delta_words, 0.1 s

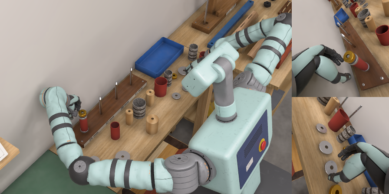R 266 1314 1388, 0 100 0, -100 0 8, 50, tips 12 8 104, 18 70 105, 3 71 105. L -245 1218 1067, 0 100 0, -33 0 -94, 34, tips 13 -16 104, 18 -63 105, 3 -63 105. Base. Camera 1350, 2 72 69, 100 -3 0

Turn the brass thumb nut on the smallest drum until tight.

R right 0 open 1t500500500i500500500m500500500 L right 14 down 1 near 2 close 1t501500500i500501500m500500500 B500500500
